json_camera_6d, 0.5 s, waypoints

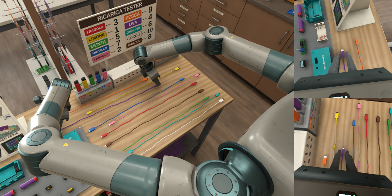R 58 -92 1124, 33 40 85, 50 70 -52, 19. L -437 142 942, -35 71 61, -51 -69 51, 23. Base. Camera 876, 1 -60 -80
{"right": {"position": [0.058, -0.092, 1.124], "rotation": [0.804, -0.594, -0.030, 0.495, 0.697, -0.518], "gripper": 0.019}, "left": {"position": [-0.437, 0.142, 0.942], "rotation": [-0.788, 0.134, -0.601, -0.509, -0.692, 0.512], "gripper": 0.023}, "base": [0.000, 0.000, 0.000]}

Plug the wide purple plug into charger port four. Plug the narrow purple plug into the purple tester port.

{"right": {"position": [0.058, -0.081, 1.138], "rotation": [0.808, -0.588, -0.034, 0.489, 0.702, -0.519], "gripper": 0.019}, "left": {"position": [-0.436, 0.152, 0.956], "rotation": [-0.785, 0.137, -0.603, -0.511, -0.693, 0.508], "gripper": 0.023}, "base": [0.000, 0.000, 0.000]}
